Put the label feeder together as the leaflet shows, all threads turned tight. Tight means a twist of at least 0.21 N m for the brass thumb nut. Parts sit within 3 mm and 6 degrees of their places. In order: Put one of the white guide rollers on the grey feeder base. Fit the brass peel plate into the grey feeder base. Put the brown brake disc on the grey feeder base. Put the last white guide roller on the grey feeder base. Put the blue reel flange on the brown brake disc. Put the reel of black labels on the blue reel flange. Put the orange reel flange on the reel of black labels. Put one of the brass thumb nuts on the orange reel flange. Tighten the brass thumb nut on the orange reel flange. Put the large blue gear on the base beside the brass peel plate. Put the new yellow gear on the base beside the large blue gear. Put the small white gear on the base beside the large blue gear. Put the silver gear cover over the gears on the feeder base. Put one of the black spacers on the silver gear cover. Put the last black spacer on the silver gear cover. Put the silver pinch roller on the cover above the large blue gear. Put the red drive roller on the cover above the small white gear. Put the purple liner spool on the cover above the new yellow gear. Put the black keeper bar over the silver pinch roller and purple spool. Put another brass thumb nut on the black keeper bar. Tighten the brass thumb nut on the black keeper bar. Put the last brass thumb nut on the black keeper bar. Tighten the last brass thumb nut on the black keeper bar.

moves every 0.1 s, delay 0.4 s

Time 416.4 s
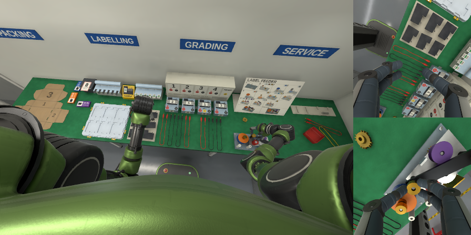C565 R649730319500600500562500422017t500483644i512518646m488518646e592647260 L466675337500600500473500596038t500528645i512473647m488473647e449654243

hold
R500498499501508500500
R500498499501514500500
R500498499500513499500
R500499499500508499500
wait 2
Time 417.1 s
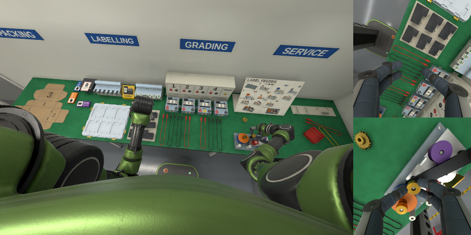C565 R649730319499600500558500419017t500483644i512518646m488518646e590648259 L466675337500600500473500596038t500528645i512473647m488473647e449654243

hold
R500498499500500500500t500510496i500493498m500491497
R499497499t500501500i500499500m500499500
R499496499t500499500i500502500m500501500
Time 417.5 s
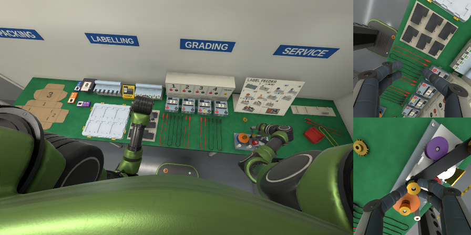C565 R649730319500600500551500414017t500483644i512518646m488517646e589649258 L466675337500600500473500596038t500528645i512473647m488473647e449654243

R499493499t500498500i500503500m500503500
R495482499500501499500t500497500i500504500m500503500
R491469499500503499500t500492500i500508500m500509500
R480460499500505500500t500489500i500509500m500511499
R473455499500508500500m500509499
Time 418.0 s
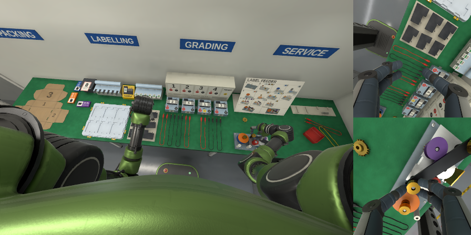C565 R649729319500600500551500414022t500480645i512521646m488519647e589649258 L466675337500600500473500596038t500528645i512473647m488473647e449654243

R466453499500510500500m500505500
R464453500500511500500
R463453500500511501500t500499501
R464455500500510501500
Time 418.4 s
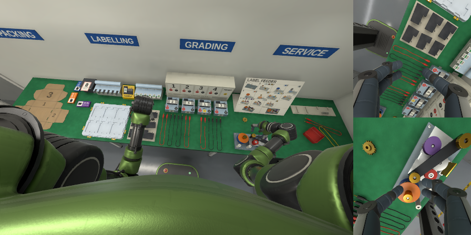C565 R644717319501600500547500412041t500471645i512529646m488529646e582651254 L466675337500600500473500596038t500528645i512473647m488473647e449654244

R469460500500509501500
R475468499500507500500
R484480499
R492491499500502500500
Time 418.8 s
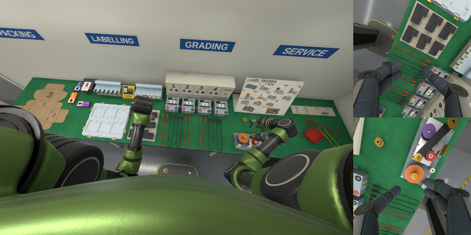C565 R632701320501600500535500406045t500469645i512530646m488531647e572654248 L466675337500600500473500596038t500528645i512473647m488473647e450654244

R498497499
hold
hold
hold
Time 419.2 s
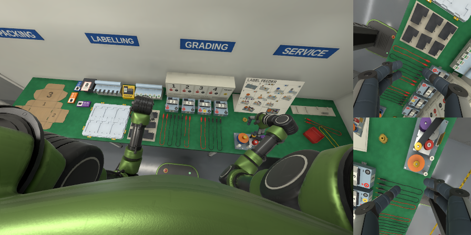C565 R625693320501600500529500404045t500469646i512530646m488531647e568654246 L467675337500600500473500596038t500528645i512473647m488473647e450654244

hold
hold
hold
hold
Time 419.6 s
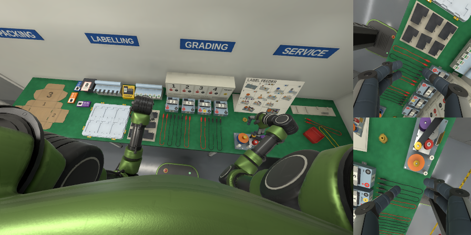C565 R625693320501600500529500404045t500469646i512530646m488531647e568654246 L466675337500600500473500596038t500528645i512473647m488473647e449654244

hold
hold
hold
hold
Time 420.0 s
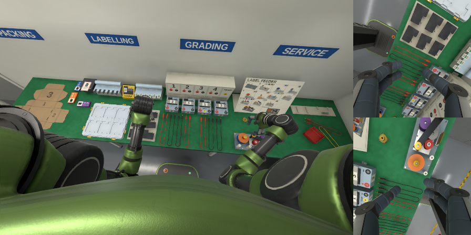C565 R625693320501600500529500404045t500469646i512530646m488531647e568654246 L466675337500600500473500596038t500528645i512473647m488473647e450654244

hold
hold
hold
hold
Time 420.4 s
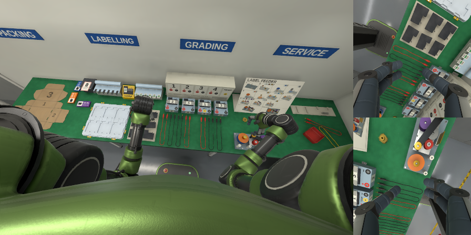C565 R625693320501600500529500404045t500469646i512530646m488531647e568654246 L466675337500600500473500596038t500528645i512473647m488473647e449654244

done
